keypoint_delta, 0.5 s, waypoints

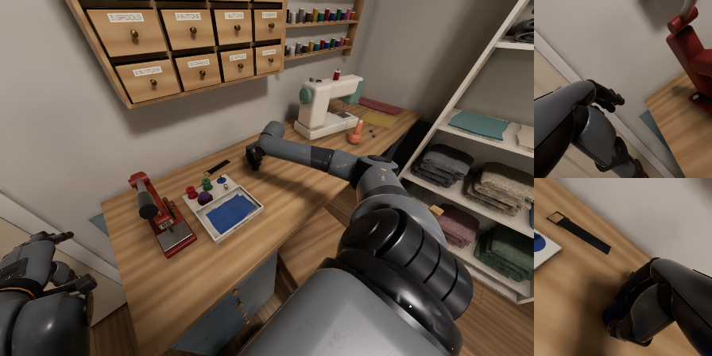R -58 520 655, -1 100 0, -64 -1 77, 27, tips 17 24 123, 25 66 125, 6 67 124, -14 65 121. L -433 401 160, -28 90 33, 59 43 -68, 96, tips 17 13 122, 29 -106 123, 6 -107 125, -18 -107 121. Base. Head -41 43. Camera 557, 0 69 73, 100 0 0

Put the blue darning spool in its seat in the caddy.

R500500500488500514512500486t501512498i500493498m500496499r501496500 B500500500
